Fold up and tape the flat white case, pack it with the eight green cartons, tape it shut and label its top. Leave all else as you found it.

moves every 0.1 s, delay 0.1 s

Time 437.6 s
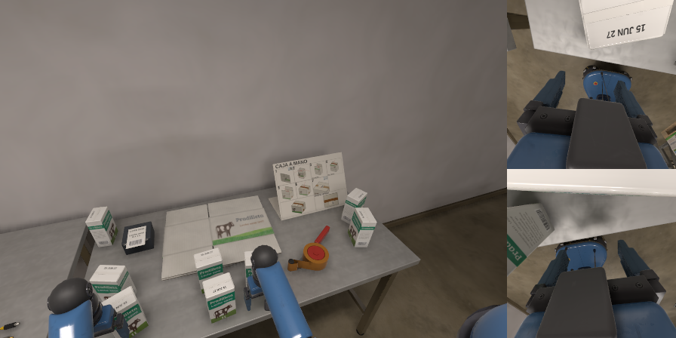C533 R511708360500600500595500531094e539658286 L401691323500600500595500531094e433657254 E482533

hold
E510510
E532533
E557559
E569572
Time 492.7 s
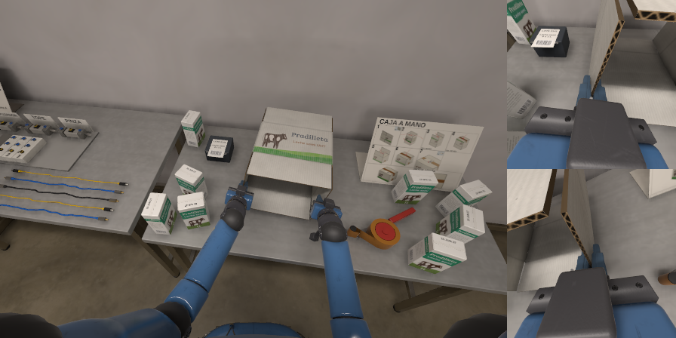C552 R567697371512551585597512479008e556657241 L493697387514544589597512479007e456655262 E500552

R493459502514501489500 L493463500488499495500
R496456502516501492500 L496460500487500498500
R499455501517500494500 L499460500487500501500
R501457500518500495500 L500461500487500502500
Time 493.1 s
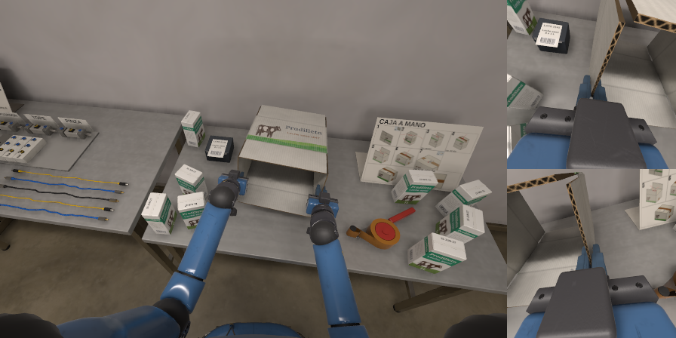C552 R564680372520533592598501478008e557657238 L490681387517560578598501478007e456654265 E500552

R502458501518500495500 L501462499487499502500
R501460500517499496500 L500464499488499502500
R501462500514500497500 L500466499490500502500
R502465500509500498500 L500468500494500501500
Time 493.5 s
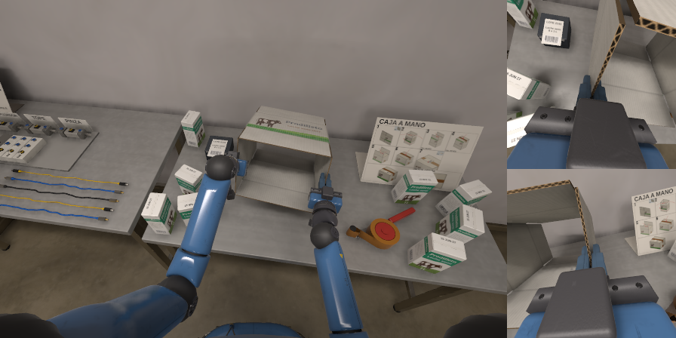C552 R564663372521508597598500478007e557656235 L490665387515574565598500478007e459650277 E500552

R504468501502500499500 L502471502501499500500
R507473502497501500500 L505474503506499499500
R512477504494501501500 L511475506509499498500
R516479506491500502500 L516476508510500497500
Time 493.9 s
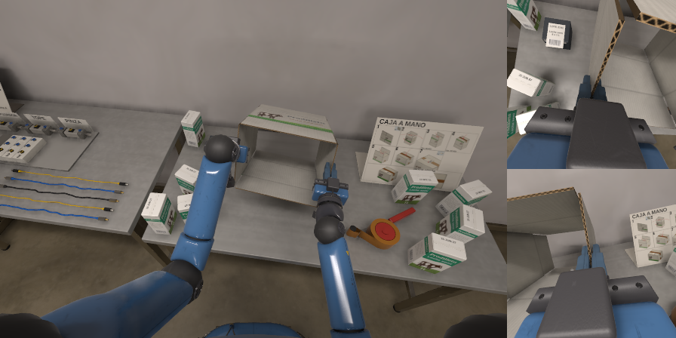C552 R565650372522505597598500478007e557656236 L491653387514576563598500478008e461647283 E500552

R519478509489500502500 L519475510512500497500
R522478510488500502500 L522475512514499497500
R523479510488500503500 L523476512514500497500
R523481510488500503500 L523477512514500497500
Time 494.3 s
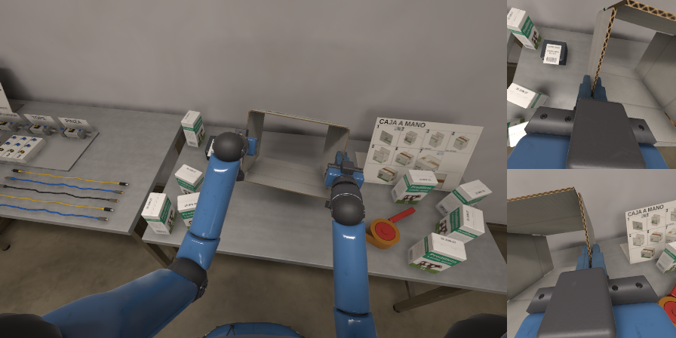C552 R573640376521523595598500478007e557657246 L499642391516565574598500479008e464646284 E500552

R523483511487500502500 L523479511514499497500
R523484511487499502500 L523481509513499497500
R523487514487497502500 L522484506509497498500
R524489518486494502500 L521486502503493499500
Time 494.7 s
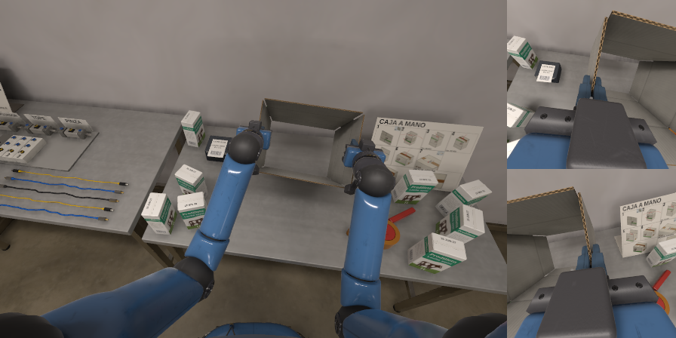C552 R583633381519543588598500479007e560654265 L509633396518549585598500479008e468645284 E500552

R524491523485490502500 L521489497496490500500
R523493527485487501500 L521493493489487501500
R522496530485484500500 L521496489486484500500
R521498532485482500500 L522498485485482499500
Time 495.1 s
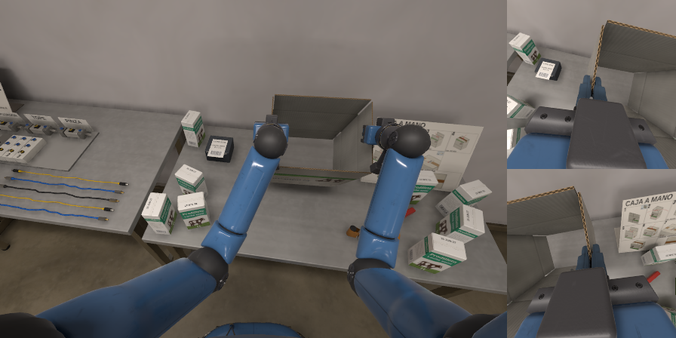C552 R594629391505563578600499494007e571644287 L518629396505555584600500494008e478639289 E500552

R519500532485482499500 L523501484484482498500
R517502531485482497500 L524503484485482498500
R514505529487483497500 L524507485487483497500
R512508525490485497500 L523509487489485497500
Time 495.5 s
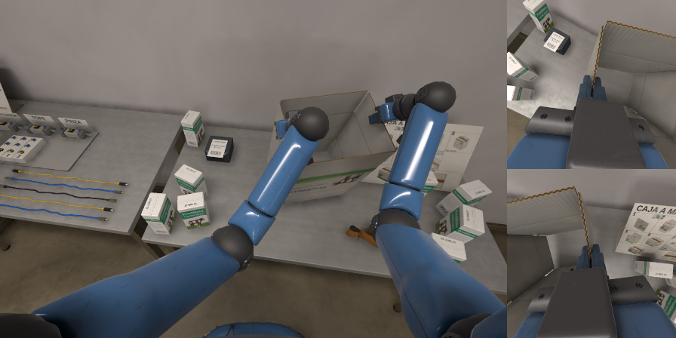C552 R602630405487580559598500522007e583625307 L528630389485573567598500521007e492626296 E500552

R508510518494489497500 L517510490493489498500
R503510512498493498500 L510510492497492498500
R500509506500496499500 L504509494499495499500
R499507503501498500500 L501508497
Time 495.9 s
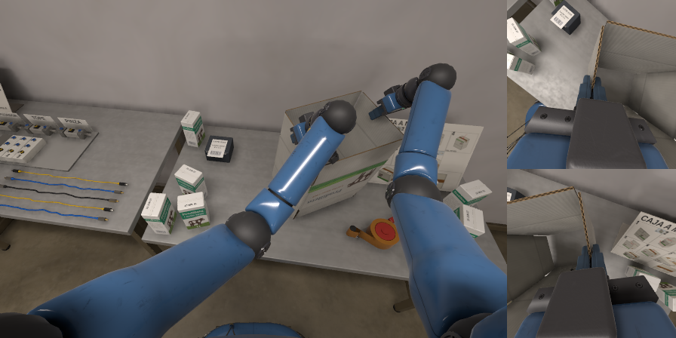C552 R606634414481587546592500539007e587610317 L536634385477581554592500539007e499617299 E500552

R499506502501499500500 L501507499
R500505503 L501506501
hold
hold
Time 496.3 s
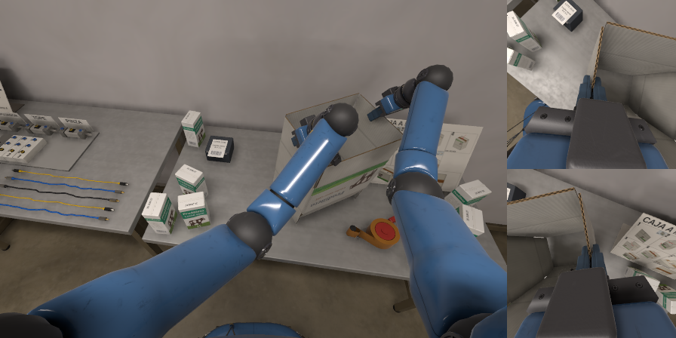C552 R606636415480587546591499541007e588609318 L537635384476581554591500541007e500618299 E500552

R501500501501500500500 L501500500500500500500
R501500500
R501501500
hold
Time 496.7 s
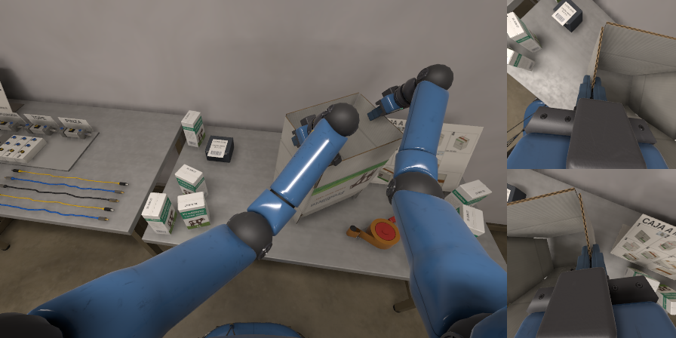C552 R606635415480587546591499540007e588609318 L537635384476581554591500541007e500617299 E500552

hold
R500500500501500500500 L500499500500500500500
hold
hold
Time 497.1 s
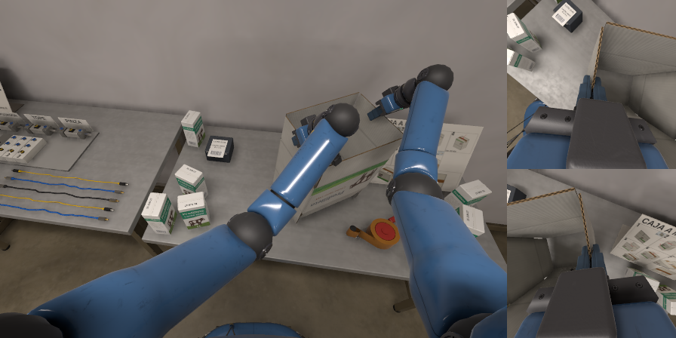C552 R606635415480586547592499540007e588609317 L537634384476580554591500540007e500617298 E500552

hold
R501501500499500500519 L500501500499500500519
hold
hold
hold
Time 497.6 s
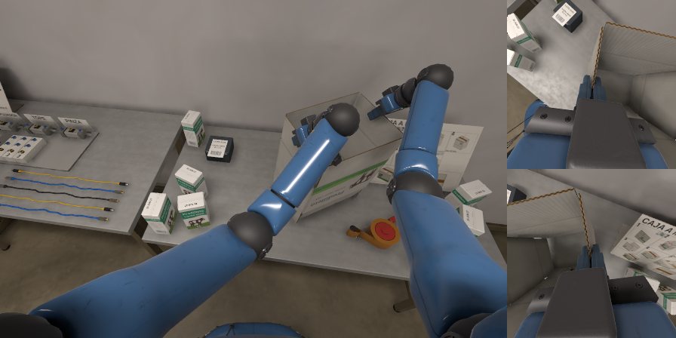C552 R606635415480586546592500540007e588609318 L537635384476581554592501540008e500617298 E500552

hold
hold
hold
hold
hold
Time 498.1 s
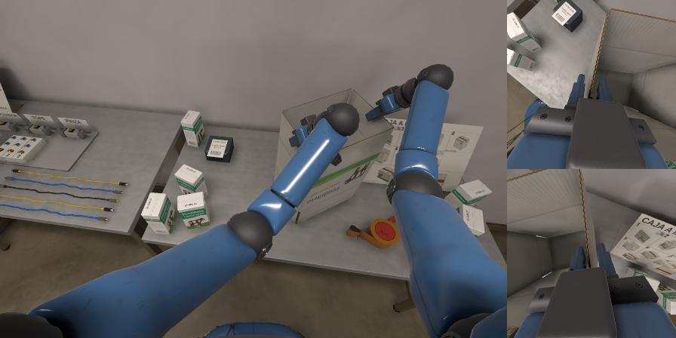C552 R606635415480587546592499540026e588609318 L537635384476581554591501540026e500617298 E500552

hold
R499500498500499501500 L500500498500499499500 B501500500
R499500495 L500500495 B504500500
R498500492 L499500493 B507499500
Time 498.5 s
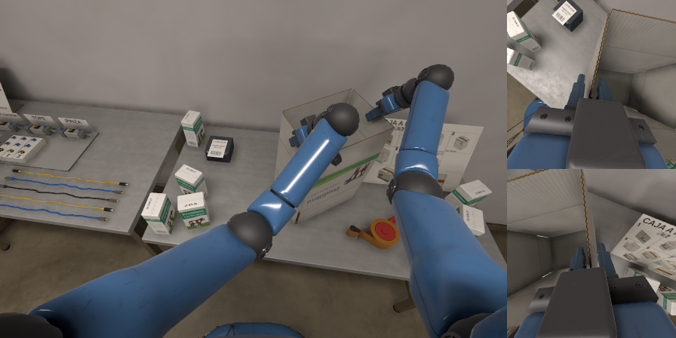C552 R606635414479586546591500541026e588609317 L537635383476581553591500541026e500617298 E500552

R497500491 L498500491 B510498499
R498501491 L497501490 B512498499
R498501489 L498501488 B513498499
R497500488 L497500487 B513498499
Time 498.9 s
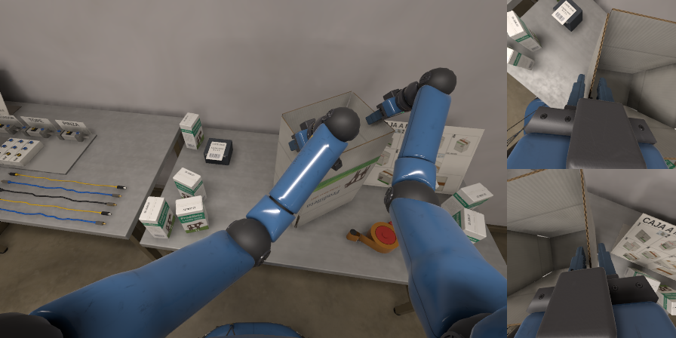C552 R605635410479586546591500541026e587613314 L536635379476581553591500541026e499620295 E500552

R497500487 L497500487 B513499499
R497499489 L498499489 B511499499
R497499491 L498499491 B508499499
R499499494 L498499494 B505499500
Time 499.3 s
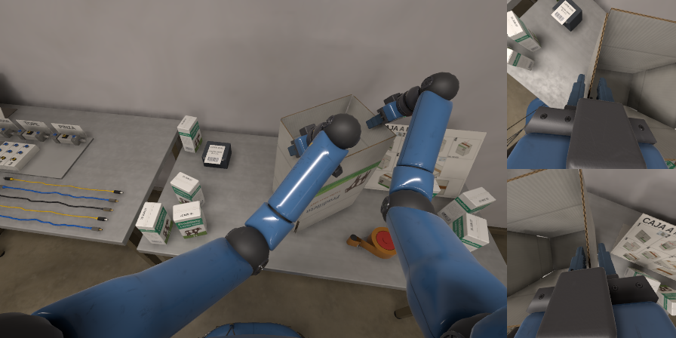C552 R604635405479586546591500541026e587618311 L535635374476581553591500541026e498624292 E500552

hold
hold
hold
R499499499
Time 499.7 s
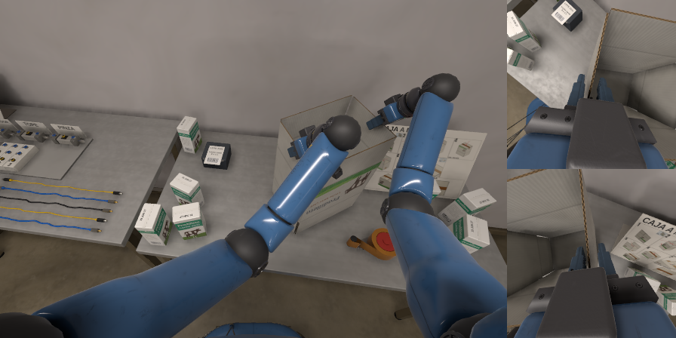C552 R604635404479586546591500541026e586619311 L535635373476581553591500541026e498625292 E500552

hold
L500500500
R500500500
hold
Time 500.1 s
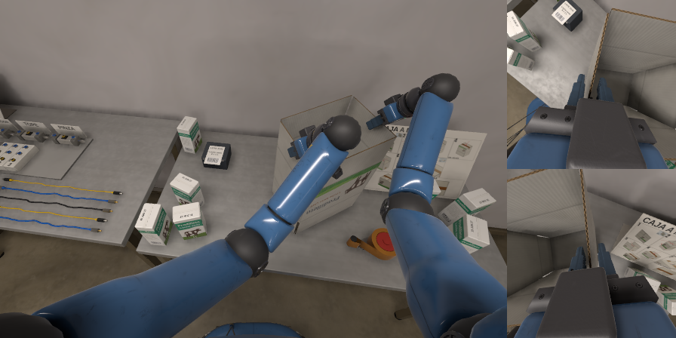C552 R604635404479586546591500541026e587619311 L535635373476581553591500541026e498625292 E500552

hold
hold
R500500500e499498499 Le499498499
Re499495498 L500501500e498495498
Re498492496 Le497492497
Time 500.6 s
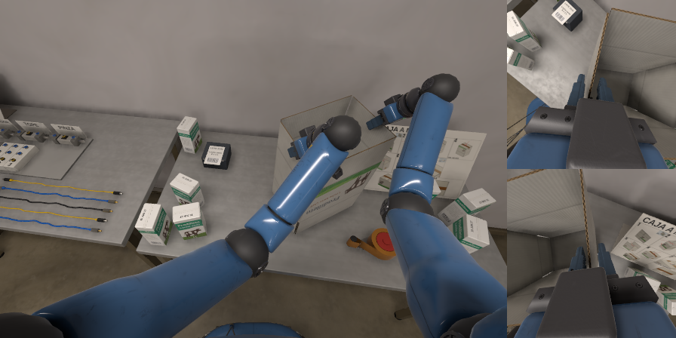C552 R604636404479586546591500541026e586619311 L535635373476581553591500541026e498625292 E500552

Re498491495 Le496490496
R499500499e498489495 Le496489496
Re498489495 Le496488496
Re498488496 Le496488496
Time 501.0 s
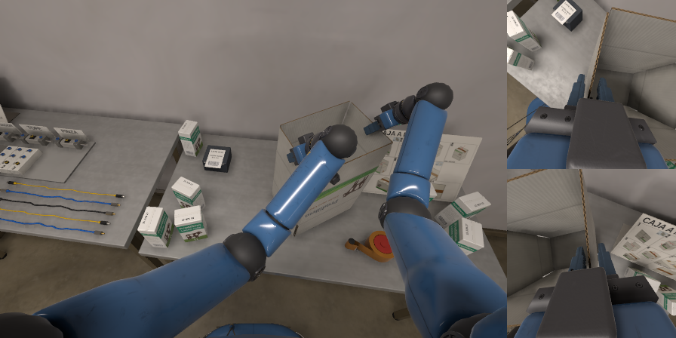C552 R604643404479587546591500541026e586622309 L535642373476581553591500541026e497627291 E500552

R500499500e499489496 L499500499e496489497
Re499491497 L500499500e497491498
L500499500e498494499
hold
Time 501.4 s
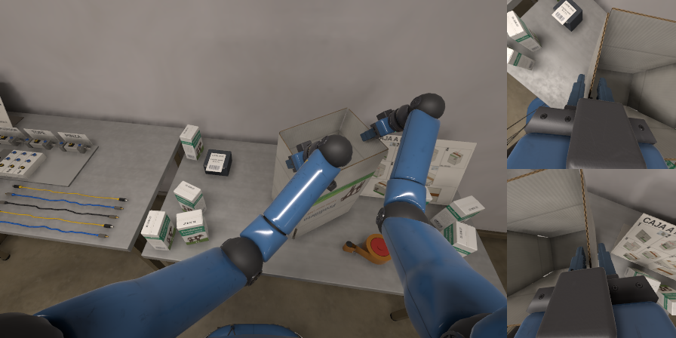C552 R604650404479587546591500541026e585624308 L535649373476581553591500541026e495629289 E500552

hold
hold
hold
R499492502 L499492501
R498484504 L498484503
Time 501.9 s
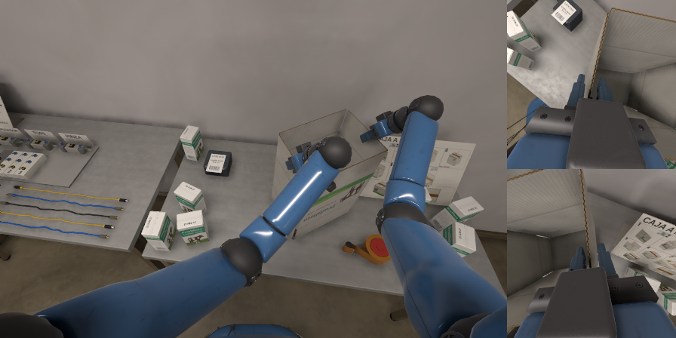C552 R604650404479587546591500541026e585624308 L535650373476581553591500541026e495630289 E500552

R497475506 L497476506
R496472508500500500474 L495472507499501500474
R499477513 L491476508496505499500
R502486517499499500500 L488486508493510498500
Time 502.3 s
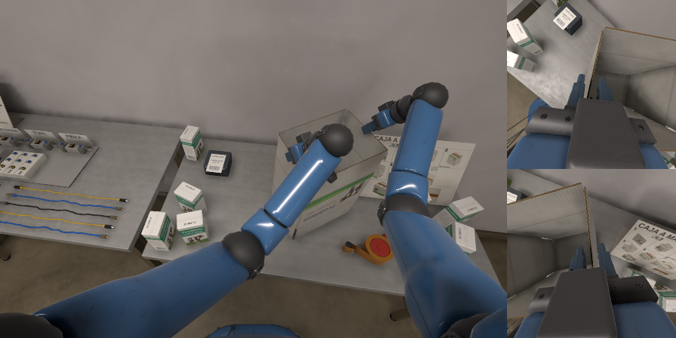C552 R602641407479586546591500541026e585619311 L533640375476581553591500541026e496626292 E500552

R505493521498498499500 L484494508491514497500
R507498523498498499500 L483500507489516497500
R506503521499498499500 L484504507489516498500
R505508516 L488508506490514498500
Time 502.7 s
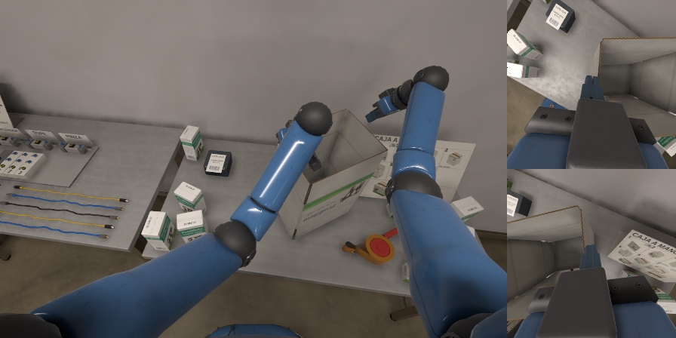C552 R605638415479588543590501543000e587607319 L527637379489589545598501522000e491626298 E500552

R501517509500499499500 L495517504494508498500
R496523502 L503524503497503499500
R487522495500500500500 L513522504
R479517491 L521516507
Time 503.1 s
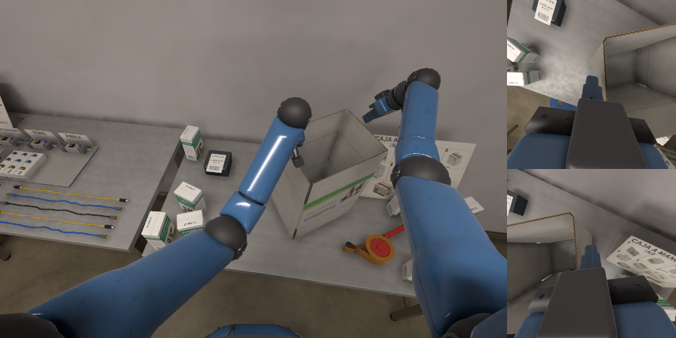C552 R605644420479588542589500545000e588601321 L525644381497593537600500508000e487626300 E500552

R472513488 L528512511
R469511486 L531512513
R469516486 L530516513
R471523487 L525522512
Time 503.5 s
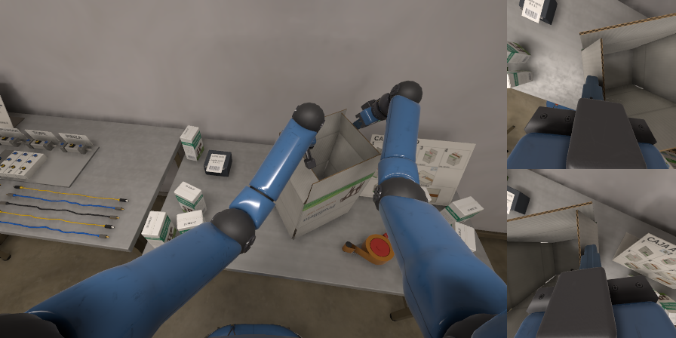C552 R594650416479588543590499544000e581615317 L536650386496593537600500509000e492620303 E500552

R478530489 L518528510
R486534493 L510533508
R494536497 L502535504
R502537501 L496535501
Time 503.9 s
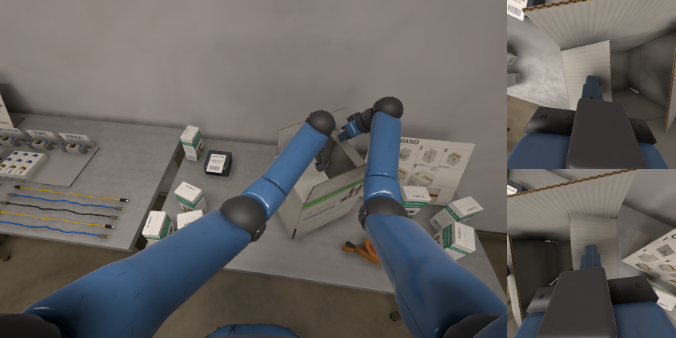C552 R585660412479588543589500545000e576624312 L545660390497593537600500508000e497612306 E500552

R508534505 L492533498
R511530507 L489529497
R513524508 L487522496
R514517507 L485519495
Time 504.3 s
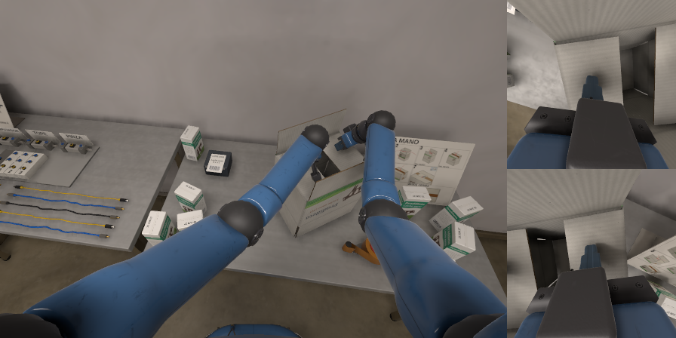C552 R586672412478588542589501545000e576624311 L543671389498593538600499508000e495616304 E500552

R514512506 L484516494
R514507506 L484514493
R511503505 L488510495
R507500503 L492504497
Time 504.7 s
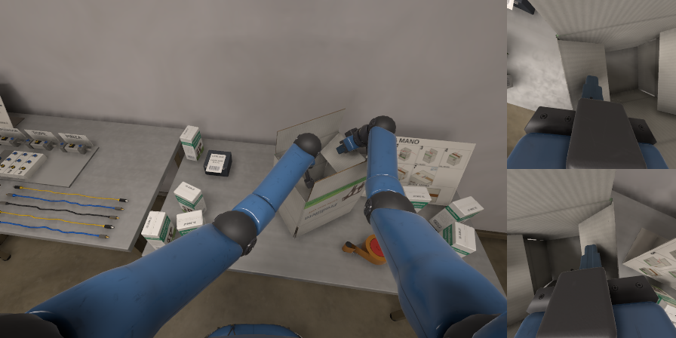C552 R590678414478588541589502545000e578620314 L539676387498593537600499508000e491622301 E500552

hold
R505498501 L495501499
hold
hold
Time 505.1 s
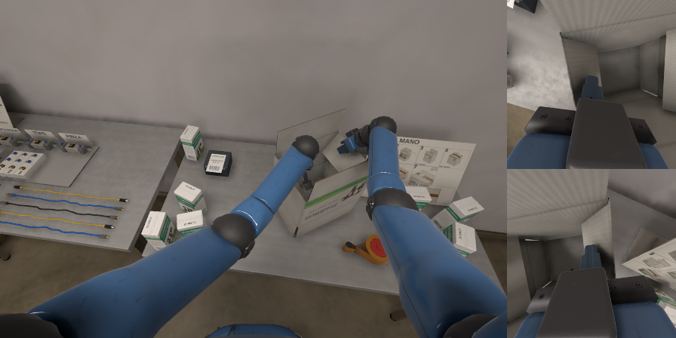C552 R591679414478588541589501545000e579619314 L538677386498593537600499508000e491623300 E500552

hold
R503497501 L496500499
R498492498 L500495501
R493485496 L505489503
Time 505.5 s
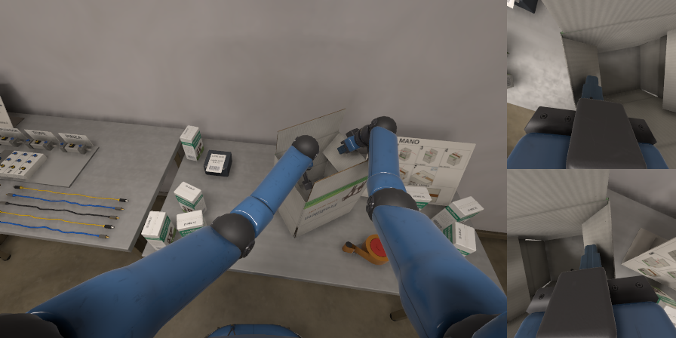C552 R591679414478588541589501545000e579619314 L538677386498593537600499508000e491623301 E500552

R489478494 L510480505500500501500
R486472492 L513472506
R489463494 L510462505
R494457498 L505456502
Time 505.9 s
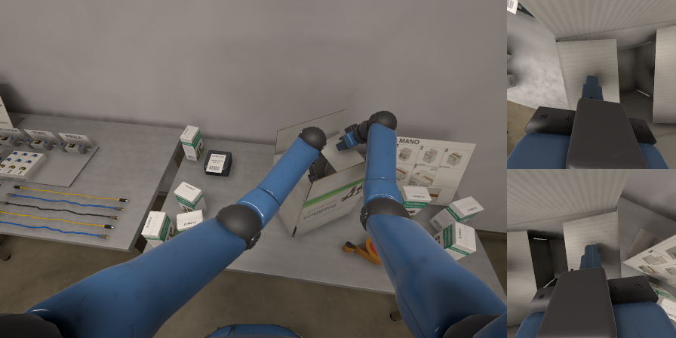C552 R586670412479588542590500545000e576625310 L542670389497593537600500508000e495617304 E500552

R498461500 L501461501
R499470500 L500472500
R500484500 L500486500
R500495500 L500495500
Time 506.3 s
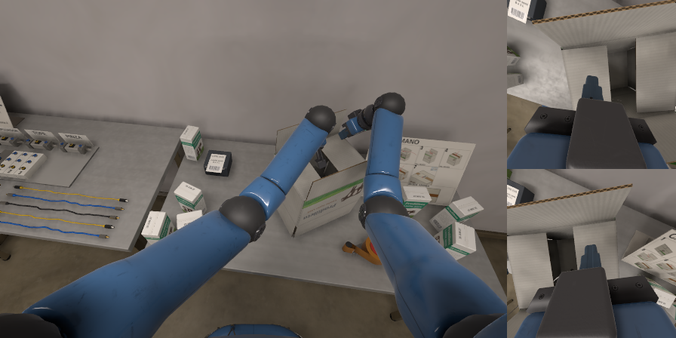C552 R585654411479588542590500545000e576623312 L544654389497593537600500508000e497613305 E500552

hold
hold
R500493489501499501500 L495491500500506496500
R499484477503499503500 L489481500500513491540
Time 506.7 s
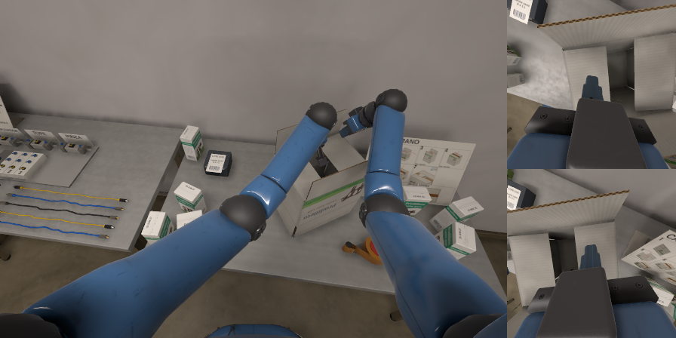C552 R585653411479588542589500545000e576622312 L544653389497593537600500508000e497612305 E500552

R498477463505498505500 L482470499500521486500
R497471453507497506500 L476461497502528482500
R498471446510497506500 L474458495504530481500
R498473443512497507500 L475461493505527483500
